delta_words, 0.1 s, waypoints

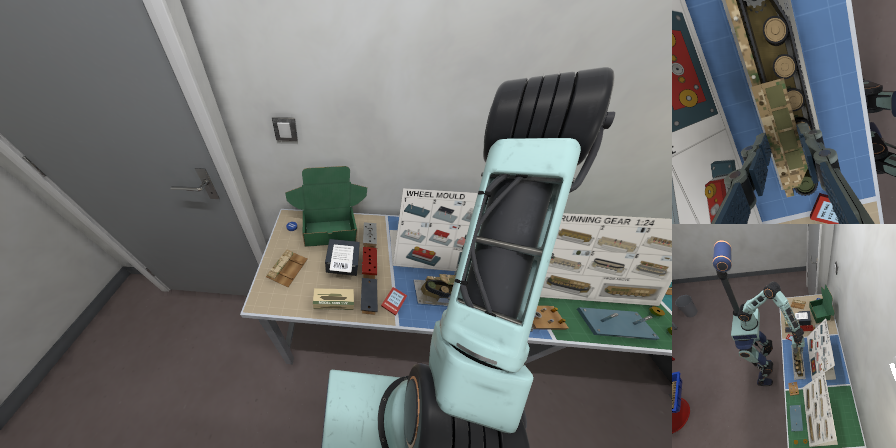R 413 643 381, 0 100 -1, -8 -1 -100, 35. Base. Head 6 46. Camera 747, 0 72 70, 100 0 0

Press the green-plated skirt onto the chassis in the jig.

R right 0 tipaway 0 close 33 B500500500 E500498
